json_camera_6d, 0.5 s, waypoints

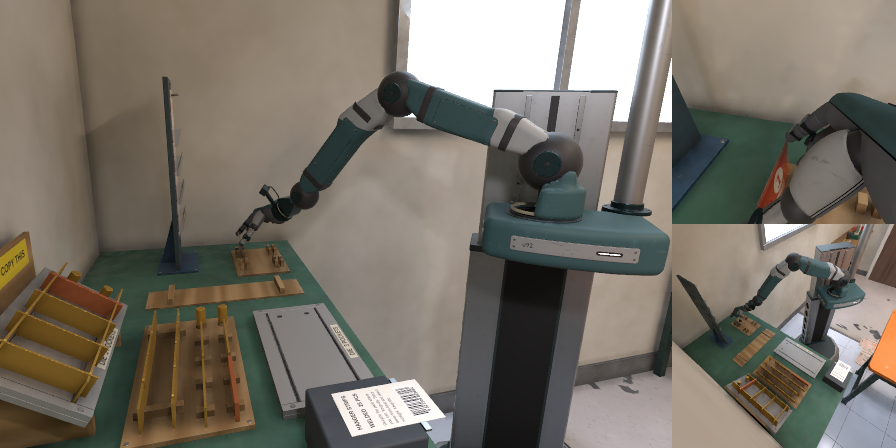R -269 36 1248, -69 72 -3, -30 -24 92, 63, tips 15 -7 124, 15 100 126, 6 44 74. Base. Camera 412, 2 -97 -25
{"arm": {"position": [-0.269, 0.036, 1.248], "rotation": [-0.659, -0.649, -0.381, -0.296, -0.243, 0.924], "gripper": 0.063, "thumb": [0.015, -0.007, 0.124], "index": [0.015, 0.100, 0.126], "middle": [0.006, 0.044, 0.074]}, "base": [0.000, 0.000, 0.000]}

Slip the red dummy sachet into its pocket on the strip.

{"arm": {"position": [-0.269, 0.036, 1.248], "rotation": [-0.658, -0.649, -0.382, -0.296, -0.242, 0.924], "gripper": 0.037, "thumb": [0.015, 0.005, 0.125], "index": [0.015, 0.090, 0.126], "middle": [0.006, 0.044, 0.073]}, "base": [0.000, 0.000, 0.000]}
